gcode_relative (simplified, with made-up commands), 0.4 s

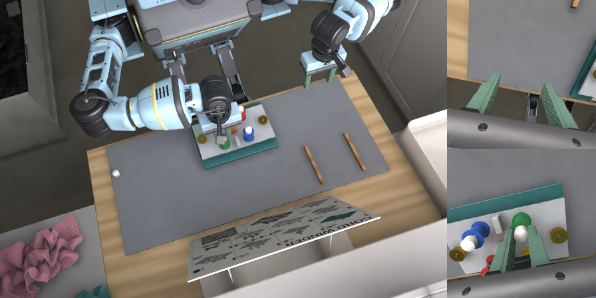R 483 -44 99, 0 1 -100, 0 -100 -1, 19. L 429 267 144, 0 0 -100, -1 -100 0, 60. Base. Camera 1017 -133 1062, -45 7 -89, 30 95 -8

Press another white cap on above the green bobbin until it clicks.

T1 G91 G1 X0.0 Y0.1 Z-8.1 A0.0 B0.0 C0.0 S0.0
